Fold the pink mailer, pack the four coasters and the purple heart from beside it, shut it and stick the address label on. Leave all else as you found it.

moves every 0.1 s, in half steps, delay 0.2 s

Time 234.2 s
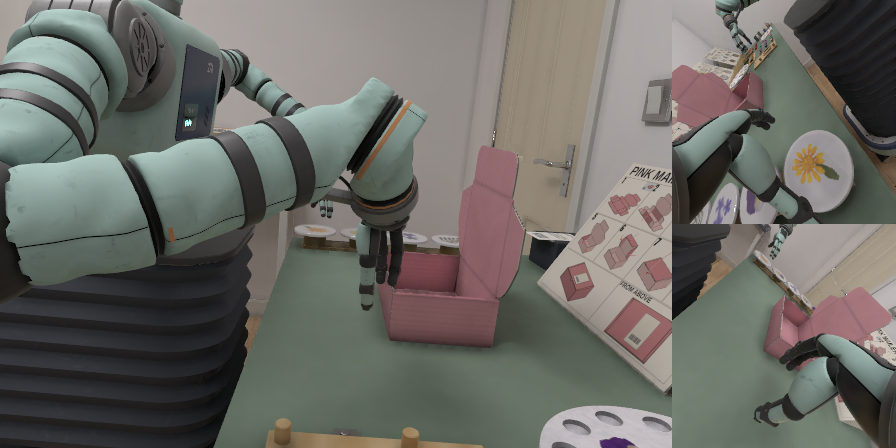C513 R513545382503600507535493593059t512503605i518575606m504576606e444521323 L493558543501600496476504597081t512528592i517393593m504393594e431477585

L494530499t500495503i500506504m500506504e498526504
L490560497e499552506
L494552499i500506504m500506504
L496530498t500498502i500505504m500505504
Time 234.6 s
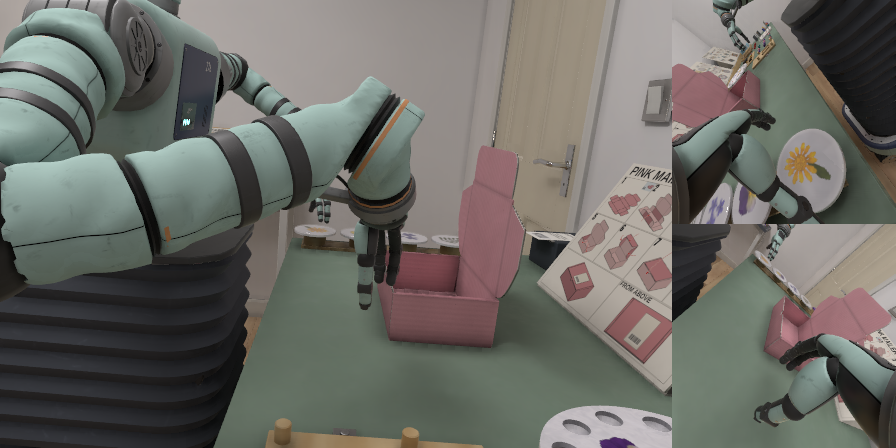C513 R513545382503600507535493593059t512503605i518575606m504576606e444521323 L492567543501600496476504597081t512525595i517398596m504398598e431483585

L498514498t500499501m500504503
Lt500499501i500503502
Lt500497502
Lt500496503
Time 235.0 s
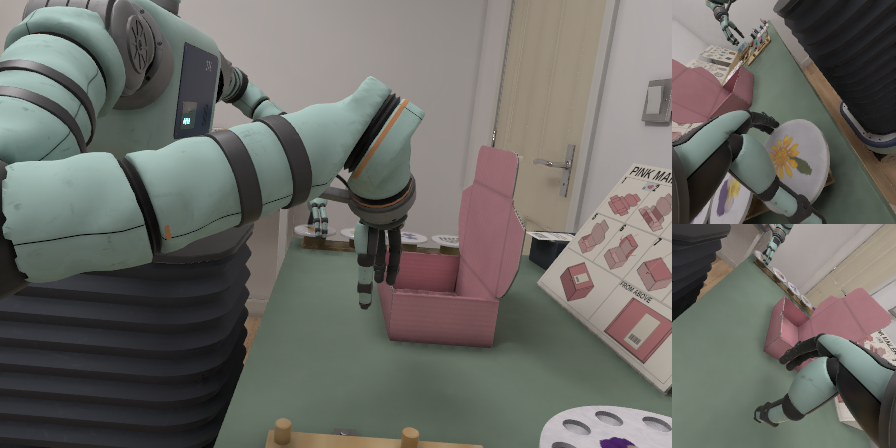C513 R513545382503600507535493593059t512503605i518575606m504576606e444521323 L492570543501600496476504597081t513523596i517402599m504402601e431487585

Lt500496502i500504502m500503501
Lt500501500i501500500m500500499
Lt500498501i500501501m500501500
Lt500499500i500498499m500499499
Lt500498501i500502502m500502502
